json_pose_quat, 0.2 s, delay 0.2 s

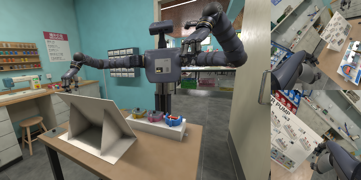R 474 -558 251, 0 1 -100, 96 -27 0, 28, tips 15 25 125, 24 68 125, 6 69 125, -10 40 66, -21 39 59. L 570 101 382, 0 0 -100, -65 76 0, 25, tips 15 -27 124, 24 -67 125, 6 -66 125, -10 -40 66, -21 -39 59. Base. Camera 1137 -21 415, -95 -20 -25, -19 98 -7
{"right": {"position": [0.474, -0.558, 0.251], "rotation": [0.003, -0.797, -0.603, -0.001], "gripper": 0.028, "thumb": [0.015, 0.025, 0.125], "index": [0.024, 0.068, 0.125], "middle": [0.006, 0.069, 0.125], "ring": [-0.010, 0.040, 0.066], "little": [-0.021, 0.039, 0.059]}, "left": {"position": [0.570, 0.101, 0.382], "rotation": [0.000, 0.347, -0.938, -0.001], "gripper": 0.025, "thumb": [0.015, -0.027, 0.124], "index": [0.024, -0.067, 0.125], "middle": [0.006, -0.066, 0.125], "ring": [-0.010, -0.040, 0.066], "little": [-0.021, -0.039, 0.059]}, "base": [0.000, 0.000, 0.000]}

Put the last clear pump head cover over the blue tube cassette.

{"right": {"position": [0.527, -0.638, 0.220], "rotation": [-0.001, -0.767, -0.642, 0.002], "index": [0.024, 0.069, 0.125], "ring": [-0.010, 0.040, 0.067]}, "left": {"position": [0.571, 0.102, 0.381], "thumb": [0.015, -0.026, 0.125], "ring": [-0.010, -0.041, 0.065]}}
